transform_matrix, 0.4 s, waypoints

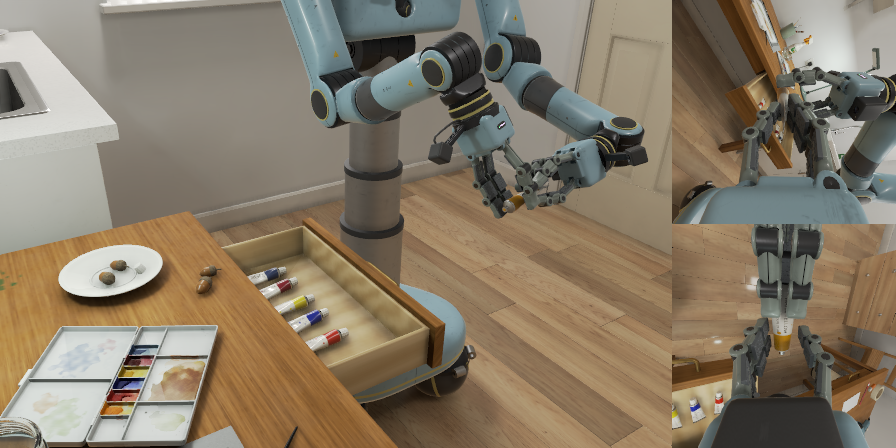R 575 -138 214, 43 30 -86, 87 12 47, 38. L 567 -102 221, 11 -98 -14, -43 -17 89, 10. Camera 1124 -780 589, -76 46 -45, 51 86 0
right matrix: -0.239 0.873 0.426 0.575 0.948 0.116 0.295 -0.138 0.209 0.474 -0.855 0.214; gripper: 0.038
left matrix: 0.895 -0.433 0.107 0.567 0.035 -0.171 -0.985 -0.102 0.444 0.885 -0.138 0.221; gripper: 0.010

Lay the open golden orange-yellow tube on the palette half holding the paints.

right matrix: -0.238 0.873 0.425 0.575 0.949 0.115 0.295 -0.138 0.209 0.474 -0.856 0.214; gripper: 0.020
left matrix: 0.895 -0.433 0.106 0.566 0.034 -0.170 -0.985 -0.102 0.444 0.885 -0.138 0.222; gripper: 0.009
